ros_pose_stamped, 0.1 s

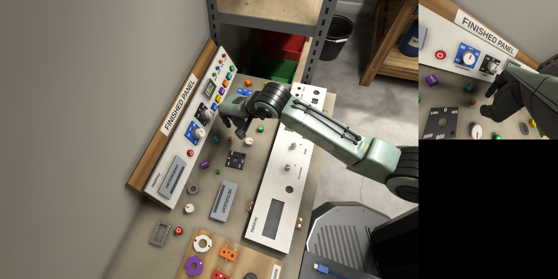R 567 -323 907, 0 -1 -100, 68 -73 0, 11, tips 19 35 148, 21 77 150, 8 53 90, -14 48 80. Camera 562 160 1646, 10 -51 -85, -99 -2 -10
pose: {position: {x: 0.5665, y: -0.3233, z: 0.9075}, orientation: {x: 0.930, y: 0.367, z: -0.002, w: 0.003}}
gripper: {position: 0.0106}
thumb: {thumb_x: 0.0193, thumb_y: 0.0350, thumb_z: 0.1484}
index: {index_x: 0.0210, index_y: 0.0767, index_z: 0.1497}
middle: {middle_x: 0.0080, middle_y: 0.0527, middle_z: 0.0898}
ring: {ring_x: -0.0135, ring_y: 0.0484, ring_z: 0.0800}

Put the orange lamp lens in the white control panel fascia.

pose: {position: {x: 0.5780, y: -0.3088, z: 0.8979}, orientation: {x: 0.941, y: 0.339, z: 0.002, w: 0.000}}
gripper: {position: 0.0110}
thumb: {thumb_x: 0.0189, thumb_y: 0.0347, thumb_z: 0.1483}
index: {index_x: 0.0208, index_y: 0.0772, index_z: 0.1498}
middle: {middle_x: 0.0079, middle_y: 0.0527, middle_z: 0.0894}
ring: {ring_x: -0.0135, ring_y: 0.0484, ring_z: 0.0795}
